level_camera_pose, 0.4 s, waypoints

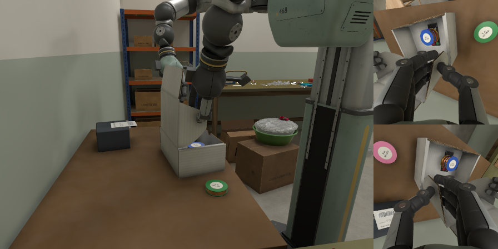R -41 160 805, 18 89 -41, 56 -44 -71, 0, tips 0 -10 144, 23 6 147, 0 7 147, -23 7 147. L 35 161 590, -14 89 44, 2 45 -89, 0, tips 0 10 144, 23 -5 146, 0 -6 147, -23 -7 147. Base. Camera 340, 0 30 95, 100 -1 0
R490540451518589459556456429000t500500500i500500500m500500500r500500500 L509540397486589544502545411000t500500500i500500500m500500500r500500500 B500500500

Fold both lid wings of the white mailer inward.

R493542449508583445533446423000t500507497i500497498m500494497r500494498 L509541401471583548523555420000t500494498i500503499m500504498r500505498
